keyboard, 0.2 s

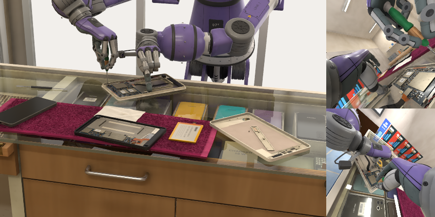R -152 473 1423, 8 99 -13, 88 -14 -46, 2, tips 15 39 124, 24 55 125, 6 55 125, -10 43 55. L -32 493 1348, 13 64 -75, 2 76 65, 45, tips 11 -7 123, 15 -90 124, 6 -44 74, -10 -40 66. Camera 538, 1 39 92, 100 -2 0

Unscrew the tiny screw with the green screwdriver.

R> q3 x1 thumb 0 -5 2 index 1 4 1 middle 0 3 2 L> z3
